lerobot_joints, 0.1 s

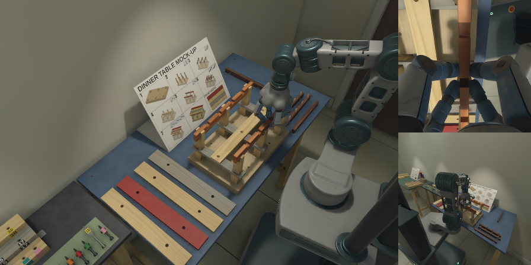R joints 91 -97 -12 126 -3 67 -115, 308 -130 1020, -1 2 -100, -55 83 2, 19, tips 0 -20 156, 19 0 156, 0 19 156, -20 0 156. Torso joints 587. Base. Camera 162 686 1881, 30 -57 -76, -88 -47 0
{"j1.pos": 91.4, "j2.pos": -97.3, "j3.pos": -12.3, "j4.pos": 125.8, "j5.pos": -3.1, "j6.pos": 66.8, "j7.pos": -114.8, "grip.pos": 12, "thumb_x.pos": 0.0, "thumb_y.pos": -19.5, "thumb_z.pos": 155.7, "index_x.pos": 18.9, "index_y.pos": 0.0, "index_z.pos": 155.9, "middle_x.pos": 0.0, "middle_y.pos": 18.6, "middle_z.pos": 156.0, "ring_x.pos": -19.6, "ring_y.pos": 0.0, "ring_z.pos": 155.7, "t1.pos": 587.3, "forward.pos": 0.0, "left.pos": 0.0, "turn_left.pos": 0.0}

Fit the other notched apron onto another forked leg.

{"j1.pos": 91.4, "j2.pos": -97.3, "j3.pos": -12.0, "j4.pos": 126.6, "j5.pos": -3.1, "j6.pos": 65.7, "j7.pos": -114.9, "grip.pos": 3, "thumb_x.pos": 0.0, "thumb_y.pos": -8.3, "thumb_z.pos": 150.5, "index_x.pos": 0.9, "index_y.pos": -2.0, "index_z.pos": 146.8, "middle_x.pos": -1.0, "middle_y.pos": -2.3, "middle_z.pos": 143.3, "ring_x.pos": -0.6, "ring_y.pos": -2.0, "ring_z.pos": 144.7, "t1.pos": 587.3, "forward.pos": 0.0, "left.pos": 0.0, "turn_left.pos": 0.0}
